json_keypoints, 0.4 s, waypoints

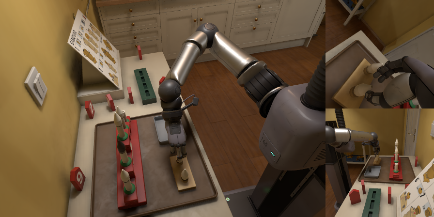R 371 -92 96, 0 0 -100, 8 100 0, 27, tips 13 21 104, 20 60 105, 5 61 105, -8 34 55. Base. Camera 471 297 666, -10 -72 -68, -98 20 -6
{"arm": {"points": [371.0, -92.5, 216.2, 369.0, -115.6, 96.2, 372.9, -68.8, 96.3], "thumb": [13.0, 21.2, 104.0], "index": [19.6, 60.2, 105.2], "middle": [5.0, 61.3, 104.7], "ring": [-8.3, 33.7, 55.0]}, "base": [0.0, 0.0, 0.000]}

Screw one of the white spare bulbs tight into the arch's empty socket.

{"arm": {"points": [370.9, -92.8, 176.5, 368.8, -117.5, 56.5, 373.0, -67.8, 56.5], "thumb": [12.7, 17.9, 104.3], "index": [20.2, 61.0, 105.2], "middle": [5.8, 60.9, 104.7], "ring": [-8.3, 34.5, 55.4]}, "base": [-0.1, 0.1, 0.000]}
